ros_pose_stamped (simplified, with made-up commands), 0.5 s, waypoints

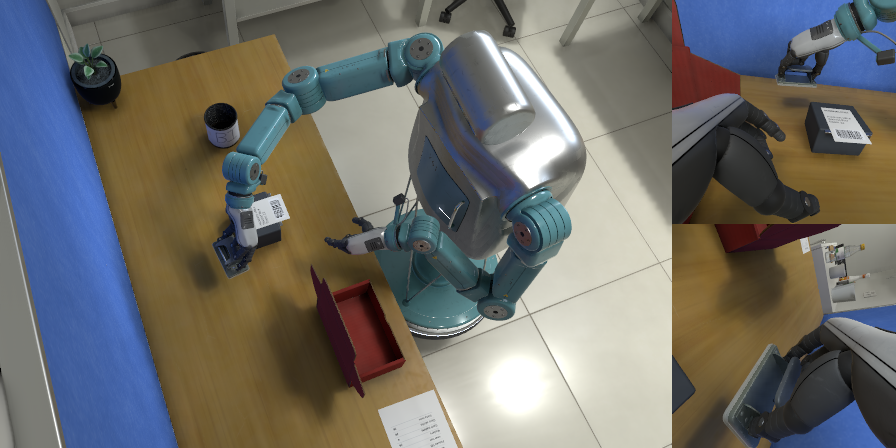R 667 -91 133, 50 0 -86, -1 100 0, 46, tips 15 5 125, 16 89 127, 6 44 68. L 401 -24 136, 14 -74 -66, -98 -20 1, 49, tips 15 -3 124, 15 -90 126, 6 -44 74. Base. Camera 800 524 1600, -24 -35 -90, -89 46 6
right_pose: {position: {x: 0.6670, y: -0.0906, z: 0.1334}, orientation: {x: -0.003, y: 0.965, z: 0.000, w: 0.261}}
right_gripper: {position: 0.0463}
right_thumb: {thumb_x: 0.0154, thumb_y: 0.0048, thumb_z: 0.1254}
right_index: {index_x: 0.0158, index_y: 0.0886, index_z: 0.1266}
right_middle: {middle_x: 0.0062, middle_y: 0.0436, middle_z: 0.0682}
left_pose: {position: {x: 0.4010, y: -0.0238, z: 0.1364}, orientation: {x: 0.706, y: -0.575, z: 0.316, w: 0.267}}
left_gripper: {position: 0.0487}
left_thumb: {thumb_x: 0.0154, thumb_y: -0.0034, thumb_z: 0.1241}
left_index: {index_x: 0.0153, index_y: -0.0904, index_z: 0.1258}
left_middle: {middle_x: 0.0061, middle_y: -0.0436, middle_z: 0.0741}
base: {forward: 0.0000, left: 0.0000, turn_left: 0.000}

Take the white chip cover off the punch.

right_pose: {position: {x: 0.5351, y: -0.0977, z: 0.1607}, orientation: {x: -0.046, y: 0.965, z: 0.013, w: 0.257}}
right_gripper: {position: 0.0315}
right_thumb: {thumb_x: 0.0164, thumb_y: 0.0323, thumb_z: 0.1235}
right_index: {index_x: 0.0170, index_y: 0.0605, index_z: 0.1241}
right_middle: {middle_x: 0.0062, middle_y: 0.0436, middle_z: 0.0672}
left_pose: {position: {x: 0.4008, y: -0.0239, z: 0.1363}, orientation: {x: 0.706, y: -0.575, z: 0.315, w: 0.267}}
left_gripper: {position: 0.0489}
left_thumb: {thumb_x: 0.0154, thumb_y: -0.0030, thumb_z: 0.1244}
left_index: {index_x: 0.0154, index_y: -0.0909, index_z: 0.1256}
left_middle: {middle_x: 0.0061, middle_y: -0.0436, middle_z: 0.0745}
base: {forward: 0.0003, left: -0.0005, turn_left: 0.000}
